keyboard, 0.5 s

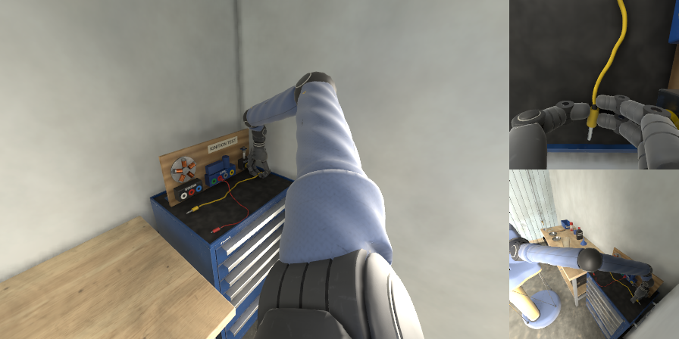R 22 588 1055, 0 100 1, -72 -1 69, 8, tips 0 -17 158, 15 12 160, -15 15 159. Base. Head -64 27. Camera 602, 0 46 89, 100 0 0

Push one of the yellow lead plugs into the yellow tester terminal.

> d3 r23 s3 q28 x8 thumb 0 1 0 index 0 -1 0 middle 0 0 1
